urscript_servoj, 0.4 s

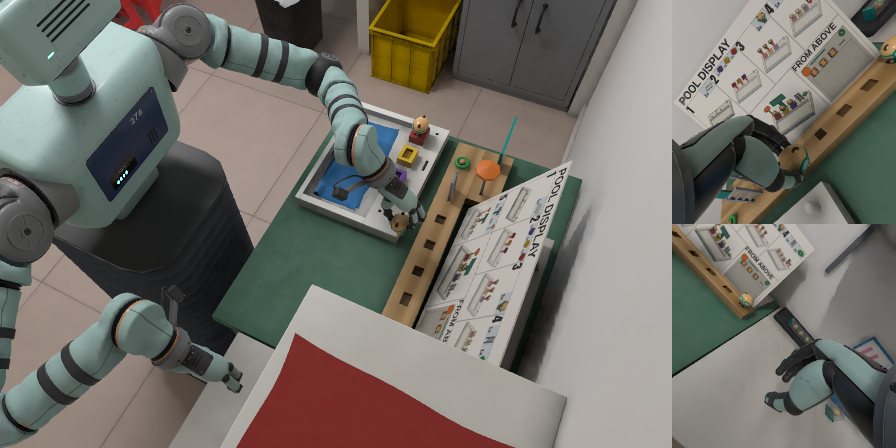R joints 32 73 -22 138 80 -100 92, 424 -264 151, 0 0 -100, 100 0 0, 24, tips 12 21 104, 18 58 105, 4 58 105. L joints 53 40 -35 103 64 -104 83, 571 158 116, 1 -1 -100, -100 0 -1, 27, tips 13 -18 105, 18 -58 105, 3 -58 105. Torso joints 235. Base. Camera 755 -372 1056, -27 43 -86, 90 44 -6
servoj([0.5617, 1.2781, -0.3898, 2.4017, 1.3903, -1.7488, 1.6063]) # right
rq_move(178) # right
set_thumb([0.012, 0.021, 0.104]) # right
set_index([0.018, 0.058, 0.105]) # right
set_middle([0.004, 0.058, 0.105]) # right
servoj([0.9213, 0.6955, -0.6159, 1.7910, 1.1257, -1.8222, 1.4455]) # left
rq_move(169) # left
set_thumb([0.013, -0.018, 0.105]) # left
set_index([0.018, -0.058, 0.105]) # left
set_middle([0.003, -0.058, 0.105]) # left
set_torso([0.235])
set_base([0.000, 0.000, 0.0000])

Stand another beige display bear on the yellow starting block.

servoj([0.5632, 1.2777, -0.3913, 2.4016, 1.3907, -1.7509, 1.6075]) # right
rq_move(176) # right
set_thumb([0.013, 0.020, 0.104]) # right
set_middle([0.004, 0.058, 0.106]) # right
servoj([0.7506, 0.9334, -0.4760, 1.9296, 1.2300, -1.7227, 1.3084]) # left
rq_move(215) # left
set_thumb([0.014, -0.029, 0.103]) # left
set_index([0.018, -0.051, 0.104]) # left
set_middle([0.004, -0.056, 0.104]) # left
set_base([0.000, 0.000, -0.0001])
